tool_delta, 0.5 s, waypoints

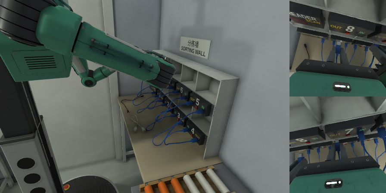R 110 336 957, 60 78 17, 28 0 -96, 15. L 43 337 1074, 52 84 16, 31 -1 -95, 15. Base. Camera 605, 0 42 91, 100 -1 0

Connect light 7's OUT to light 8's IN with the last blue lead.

R508500507501502499485 L500500500500500500485 B500500500
